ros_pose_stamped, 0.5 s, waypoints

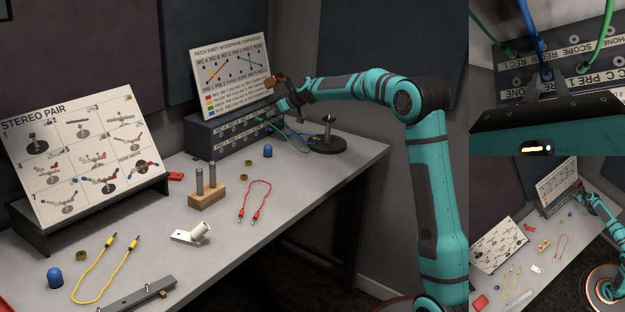R 401 -866 113, 53 -58 -62, 74 67 0, 27. Base. Camera 738 858 790, -9 -89 -45, -99 11 0
pose: {position: {x: 0.4013, y: -0.8662, z: 0.1130}, orientation: {x: 0.364, y: 0.822, z: -0.178, w: 0.400}}
gripper: {position: 0.0270}
base: {forward: 0.0000, left: 0.0000, turn_left: 0.000}

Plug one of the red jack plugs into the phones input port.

pose: {position: {x: 0.3927, y: -0.8550, z: 0.1255}, orientation: {x: 0.361, y: 0.823, z: -0.179, w: 0.400}}
gripper: {position: 0.0316}
base: {forward: 0.0000, left: 0.0001, turn_left: 0.000}
